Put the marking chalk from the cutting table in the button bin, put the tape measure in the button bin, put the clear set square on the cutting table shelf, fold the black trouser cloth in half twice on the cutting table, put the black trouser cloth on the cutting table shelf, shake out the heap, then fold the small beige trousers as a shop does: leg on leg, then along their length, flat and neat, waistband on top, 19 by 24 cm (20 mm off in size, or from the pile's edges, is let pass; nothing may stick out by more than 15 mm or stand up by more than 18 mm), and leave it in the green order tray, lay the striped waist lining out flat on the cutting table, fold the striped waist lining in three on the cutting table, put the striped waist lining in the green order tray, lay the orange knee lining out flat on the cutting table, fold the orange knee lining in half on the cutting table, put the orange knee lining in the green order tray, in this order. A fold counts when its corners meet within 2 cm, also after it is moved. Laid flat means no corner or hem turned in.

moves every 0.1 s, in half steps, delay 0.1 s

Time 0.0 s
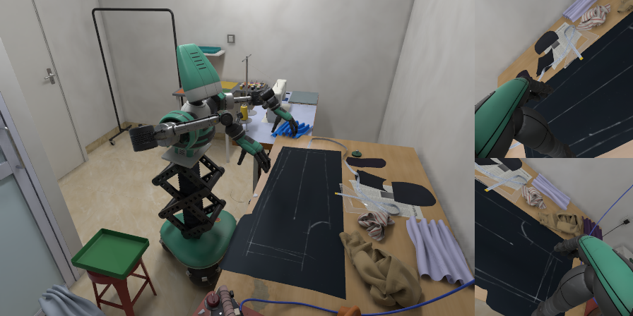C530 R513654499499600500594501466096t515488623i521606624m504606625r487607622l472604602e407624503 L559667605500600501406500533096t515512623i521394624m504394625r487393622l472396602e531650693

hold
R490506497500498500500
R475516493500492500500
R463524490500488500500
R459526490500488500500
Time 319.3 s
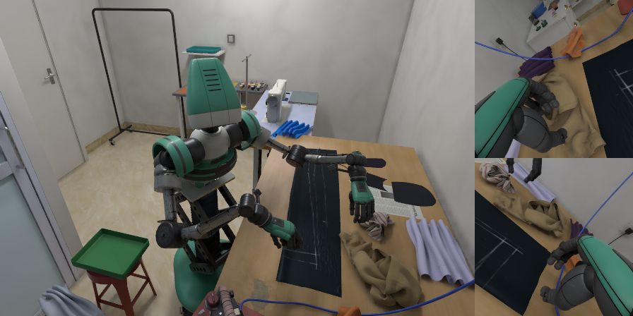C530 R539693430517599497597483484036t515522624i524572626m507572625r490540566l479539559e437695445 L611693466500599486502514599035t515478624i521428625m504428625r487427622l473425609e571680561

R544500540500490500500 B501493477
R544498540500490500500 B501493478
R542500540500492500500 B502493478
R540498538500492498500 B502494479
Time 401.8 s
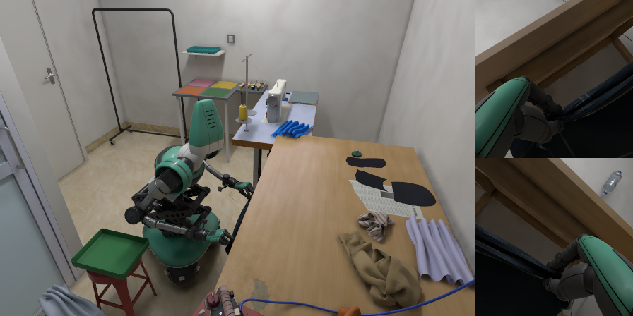C530 R490784517576561479559421484000t515535625i525548625m508551627r490543556l478542551e359764553 L519782609563562452451579537000t515465625i525452625m506450626r490457556l478458551e426767709

R504524477500506500500 L502526478e501518476
R505528475500508500500 L501526474e499520470
R505528475500508500500 L501528474e501518470
R502524480 L504524479e502516478
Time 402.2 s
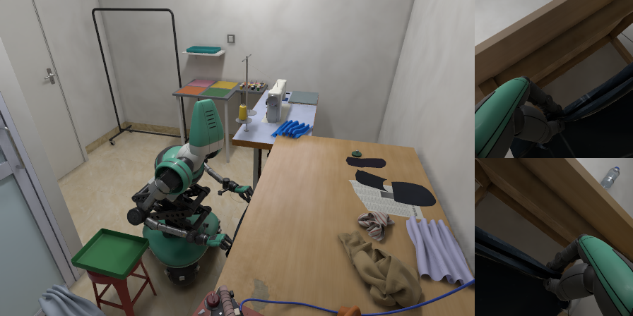C530 R491789513575561476559421482000t515535625i525548625m508551627r490543556l478542551e362767555 L519787605563562452451579537000t515465625i525452625m506450626r490457556l478458551e427770705

R502518484500504500500 L502518484e502510484
R501512490 L499510492e501506492
Le500502498
hold
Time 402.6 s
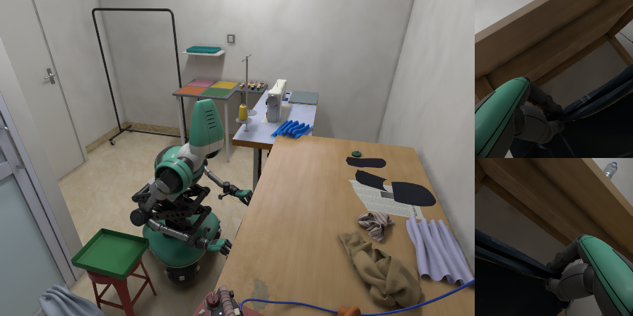C530 R492793509575561474558421480000t515535625i525548625m508551627r490543556l478542551e365769556 L520791601563562452451579537000t515465625i525452625m506450626r490457556l478458551e428773701

hold
L500500500
hold
hold
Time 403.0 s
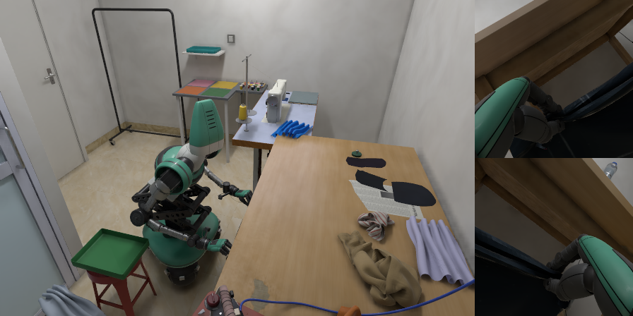C530 R492793509574561474558421480000t515535625i525548625m508551627r490543556l478542551e365769556 L520791601563562452451579537000t515465625i525452625m506450626r490457556l478458551e427773701

B503498500
B508495499
B515490498
R500502498500500502500 B521486497
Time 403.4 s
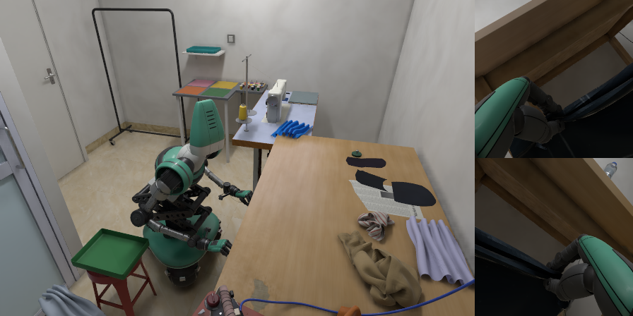C530 R493793507574561474558421480000t515535625i525548625m508551627r490543556l478542551e365769554 L521791599563562452451579537000t515465625i525452625m506450626r490457556l478458551e429773700

B527482497
B531479496
B536476495
B539474495
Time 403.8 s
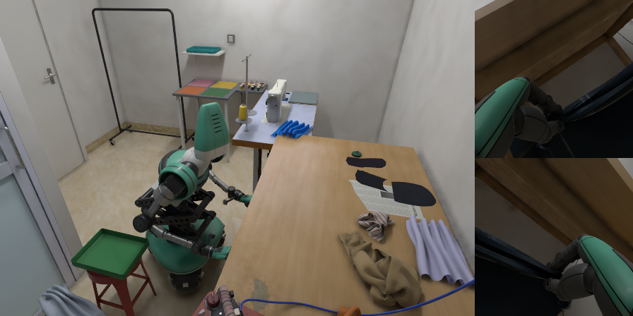C530 R499793496574562473558421479000t515535625i525548625m508551627r490543556l478542551e372769544 L528791588562562452451579538000t515465625i525452625m506450626r490457556l478458551e437773689

B542472495
B543471495
B543471494
B543472494
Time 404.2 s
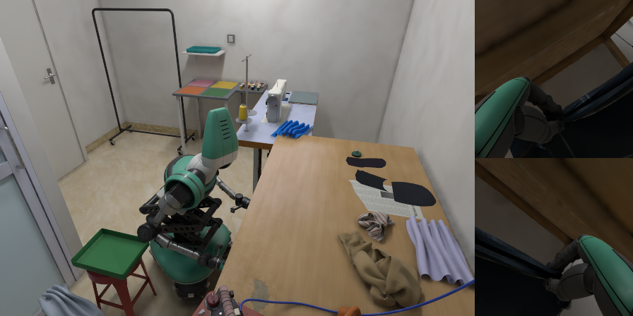C530 R510793475573562472558422478000t515535625i525548625m508551627r490543556l478542551e383769527 L541792566561562451452579539000t515465625i525452625m506450626r490457556l478458551e450773671

R500498500 B542472495
B539474495
B535476495
B531479496
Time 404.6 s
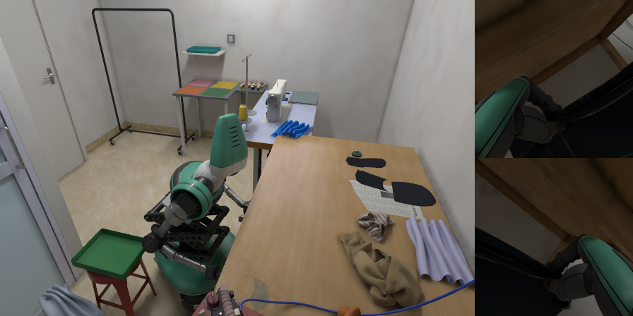C530 R520794456573562471558422477000t515535625i525548625m508551627r490543556l478542551e393769510 L552792546560562450453579540000t515465625i525452625m506450626r490457556l478458551e462773653

B527482497
B522486497
B515490498
B508494499
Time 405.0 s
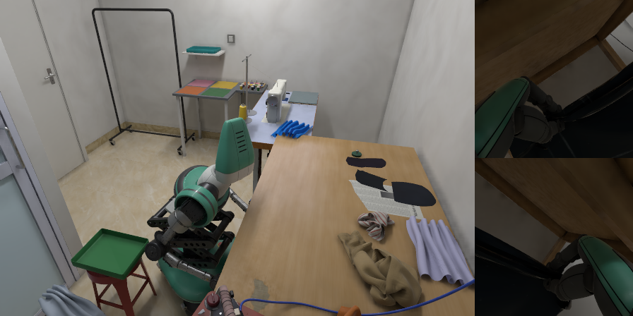C530 R525794444572562470557422476000t515535625i525548625m508551627r490543556l478542551e400769498 L558792534560562449453579540000t515465625i525452625m506450626r490457556l478458551e471773640

hold
hold
hold
hold
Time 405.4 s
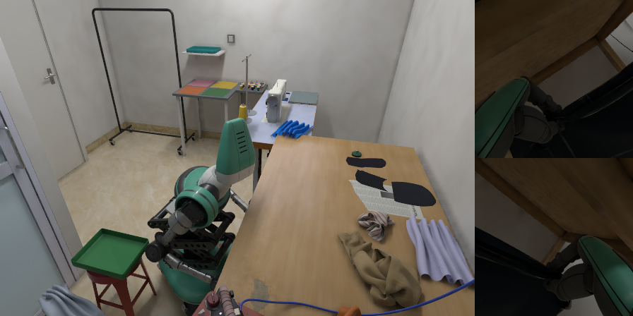C530 R526793443573562470557422476000t515535625i525548625m508551627r490543556l478542551e401769496 L559792533560562449453579540000t515465625i525452625m506450626r490457556l478458551e472773638

hold
hold
hold
hold
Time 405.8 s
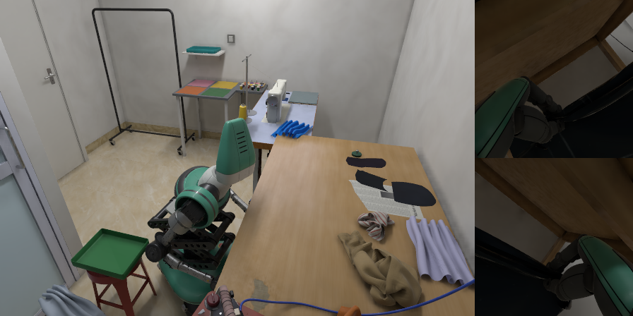C530 R526793443572562470557422476000t515535625i525548625m508551627r490543556l478542551e401769496 L559792533560562449453579540000t515465625i525452625m506450626r490457556l478458551e472773638

hold
hold
hold
hold
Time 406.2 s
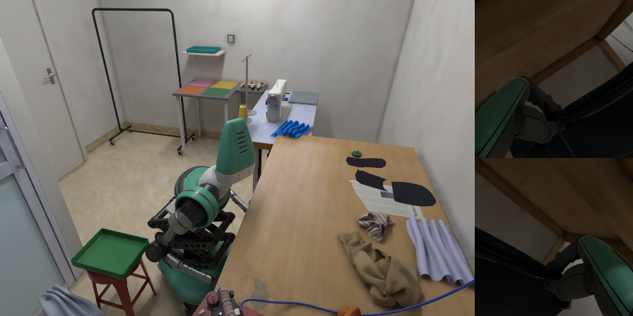C530 R526793443572562470557422476000t515535625i525548625m508551627r490543556l478542551e401769496 L559792533560562449453579540000t515465625i525452625m506450626r490457556l478458551e472773638

hold
hold
hold
hold
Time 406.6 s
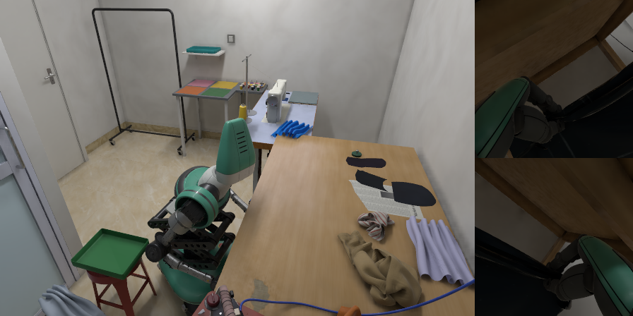C530 R526793443572562470557422476000t515535625i525548625m508551627r490543556l478542551e401769496 L559792533560562449453579540000t515465625i525452625m506450626r490457556l478458551e472773638

hold
hold
hold
hold
hold
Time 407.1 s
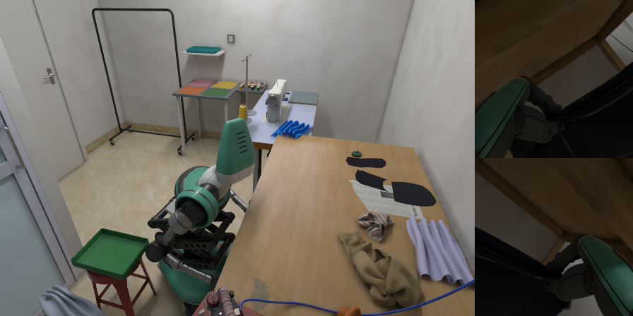C530 R526793443572562470557422476000t515535625i525548625m508551627r490543556l478542551e401769496 L559792533560562449453579540000t515465625i525452625m506450626r490457556l478458551e472773638

hold
hold
hold
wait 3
R505502489 L503502490
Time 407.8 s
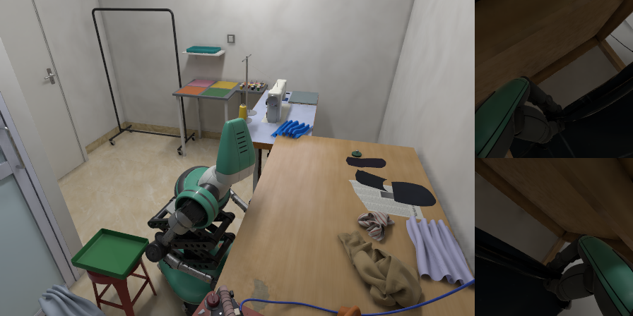C530 R526793443572562470557422476000t515535625i525548625m508551627r490543556l478542551e401769496 L559792533560562449453579540000t515465625i525452625m506450626r490457556l478458551e472773638

R511504475500502500500 L507506475500502500500
R518508458500504502500 L512508461500504502500
R521512448500504502500 L515510452
R524514443500504502500 L519512448502504502500
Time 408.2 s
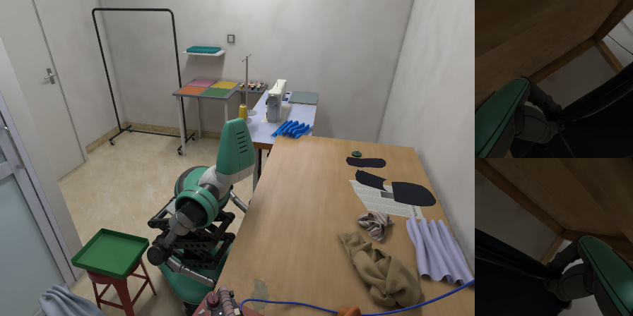C530 R528794438572562469557422476000t515535625i525548625m508551627r490543556l478542551e404771492 L560793528559562448453578541000t515465625i525452625m506450626r490457556l478458551e474776634

R524512443500506502500 L516512446
R524510445502506502500 L516512446502504502500
R524512443502506500500 L516512446500506502500e547518467
R524512443500504500500 L518512446e545516465
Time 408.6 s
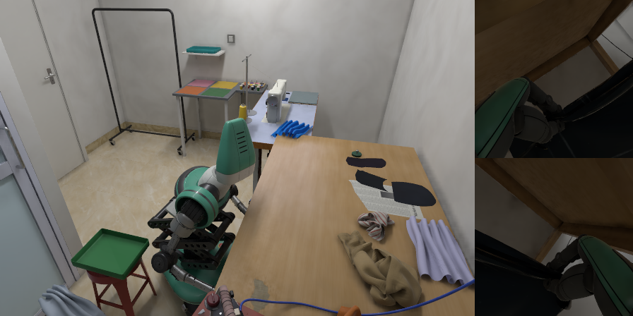C530 R534798424570564467557423472000t515535625i525548625m508551627r490543556l478542551e411774484 L564796515557564448453577543000t515465625i525452625m506450626r490457556l478458551e483781626

R524512445500504502500 L519512448500504502500e540514462
R533512452500506502500 L527514455502504502500e545512465
R544514461500508502500 L540514464502504502500
R551514466500508504500 L547514469502504502500
